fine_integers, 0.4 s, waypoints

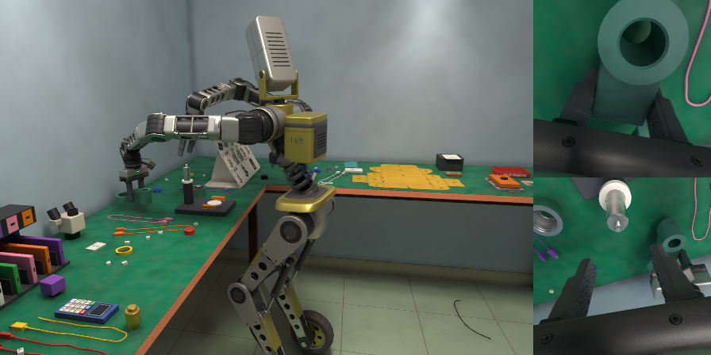R 400 111 238, 34 3 -94, -9 100 0, 55. L 581 213 58, 0 0 -100, 5 100 0, 44. Base. Camera -583 1331 540, 44 -86 -26, -89 -45 -1
40039,11052,23808,-1198,27870,238,5549,58111,21314,5805,-732,-31363,36,4395,0,0,0

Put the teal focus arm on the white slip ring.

39983,11001,23961,-1198,27870,229,5549,58139,21301,21113,-734,-31355,36,3382,-1,0,0
